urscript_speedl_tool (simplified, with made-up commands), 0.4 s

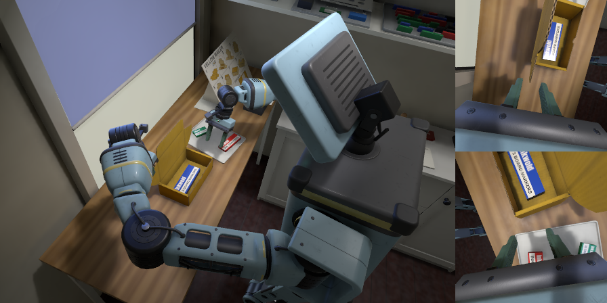R 19 877 846, -19 94 -29, -86 -1 52, 58. L -209 775 594, 10 97 23, 91 0 -40, 34. Base. Camera 987, 6 74 67, 100 -8 0

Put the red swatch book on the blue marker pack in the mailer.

right: speedl(in_tool([-0.232, -0.026, -0.064, -0.08, 0.01, 0.24]), a=5)
right: rq_move(121)
left: speedl(in_tool([0.000, 0.000, 0.000, -0.01, 0.02, 0.00]), a=5)
left: rq_move(176)
set_base([0.000, 0.000, 0.000])
